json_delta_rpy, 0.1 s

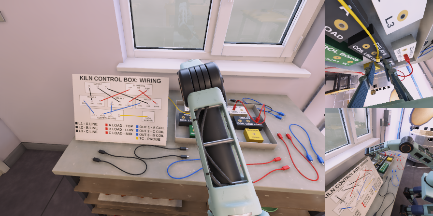R 608 -114 73, -18 -73 -66, 97 -24 -1, 28. Base. Camera 5 142 588, 77 6 -63, 8 -100 0

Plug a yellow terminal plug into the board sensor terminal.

{"arm": {"position": {"x": -0.7, "y": 0.2, "z": -2.6}}}
